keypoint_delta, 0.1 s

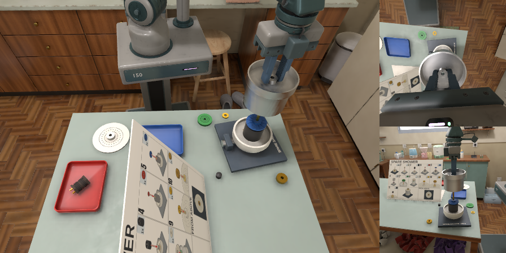R 189 359 416, 0 100 -1, 98 0 22, 23. Base. Camera 627, 1 80 61, 100 -1 0

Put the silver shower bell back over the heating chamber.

R499506500522500504479500494 B500500500
